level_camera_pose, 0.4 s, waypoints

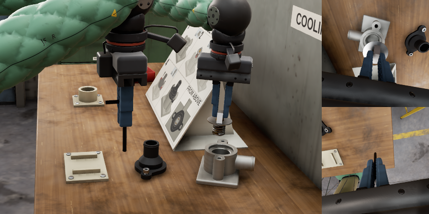R -49 327 833, 0 100 0, 27 0 -96, 6. L 143 395 1066, -1 100 0, -98 -1 18, 12. Base. Camera 543, 1 34 94, 100 -4 0
R488582458500600500527500404006 L536599517499600500402499518012 B500500500

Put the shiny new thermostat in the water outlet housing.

R488582458500600500526500404000 L538602516500600500402500518000
